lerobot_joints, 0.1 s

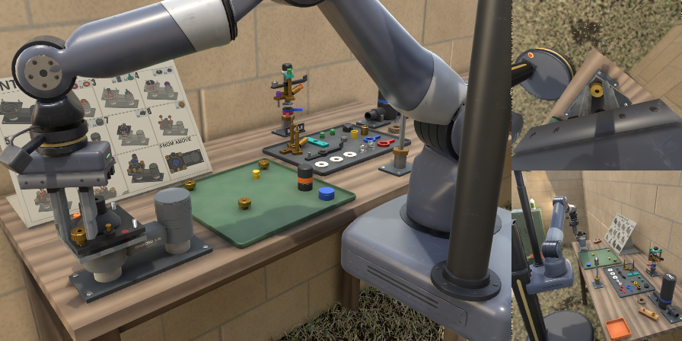R joints -68 54 49 0 77 -75, 289 554 122, 1 0 -100, 60 80 0, 23. Torso joints 502. Base. Camera -346 723 443, 74 -56 -37, -62 -79 -4
{"j1.pos": -67.7, "j2.pos": 53.5, "j3.pos": 48.8, "j4.pos": -0.4, "j5.pos": 77.4, "j6.pos": -75.5, "grip.pos": 21, "t1.pos": 501.6, "forward.pos": 0.0, "left.pos": 0.0, "turn_left.pos": 0.0}

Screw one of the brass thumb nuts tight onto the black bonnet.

{"j1.pos": -67.6, "j2.pos": 53.6, "j3.pos": 48.8, "j4.pos": -0.4, "j5.pos": 77.6, "j6.pos": -48.1, "grip.pos": 12, "t1.pos": 501.6, "forward.pos": -0.1, "left.pos": 0.0, "turn_left.pos": 0.0}
